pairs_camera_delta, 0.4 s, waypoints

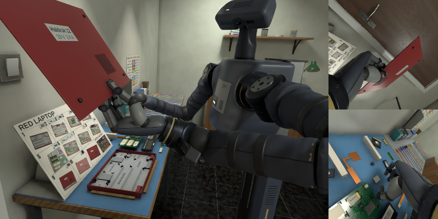R -186 101 1227, -5 96 29, -31 -29 90, 22, tips 16 21 107, 17 72 108, 6 43 74, -10 40 66, -22 39 60. L -109 -43 398, -47 -87 -17, 88 -46 -8, 0, tips 14 -41 123, 21 -53 124, 3 -51 125, -13 -50 118, -28 -53 108. Base. Camera 522, 4 -96 -29

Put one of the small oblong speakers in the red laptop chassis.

R: position x=-15 y=-13 z=+90 rotation rx=-1.1 ry=+25.5 rz=+7.6 grip=+1 thumb thumb_x=+0 thumb_y=+0 thumb_z=+0 index index_x=+0 index_y=-1 index_z=+0 middle middle_x=+0 middle_y=+0 middle_z=+0 ring ring_x=+0 ring_y=+0 ring_z=+0 little little_x=+1 little_y=+0 little_z=+0 | L: position x=+0 y=+0 z=+0 rotation rx=+0.0 ry=+0.0 rz=+0.1 thumb thumb_x=+0 thumb_y=-39 thumb_z=-24 index index_x=-1 index_y=+19 index_z=-10 middle middle_x=+3 middle_y=+14 middle_z=-8 ring ring_x=+0 ring_y=+2 ring_z=-1 | base forward=+0 left=+0 turn_left=+0.0
